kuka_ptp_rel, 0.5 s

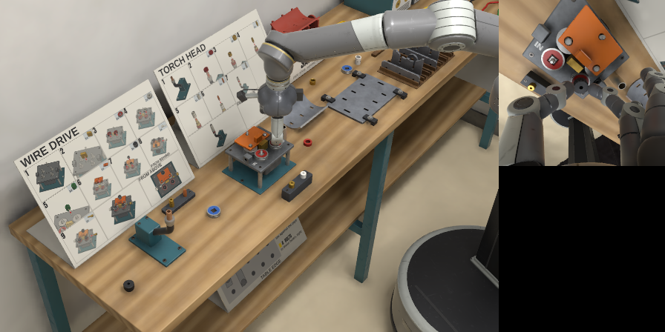R joints 1 61 -44 67 13 78 53, 678 -308 990, -5 -9 -99, -46 -88 10, 19, tips 0 -23 176, 30 95 176, 0 19 177, -30 95 176. Torso joints 838. Base. Camera 1447 955 2221, -35 -65 -68, -88 48 0

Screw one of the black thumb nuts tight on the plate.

PTP_REL {A1 6.86, A2 -8.22, A3 15.20, A4 7.25, A5 -6.47, A6 -13.73, A7 -47.87}
GRIP(27.7)
SET_thumb({thumb_x 0.0, thumb_y -2.4, thumb_z 0.0})
SET_index({index_x 0.0, index_y 13.4, index_z -7.2})
SET_middle({middle_x 0.0, middle_y 1.7, middle_z 0.8})
SET_ring({ring_x 0.0, ring_y 13.3, ring_z -7.1})
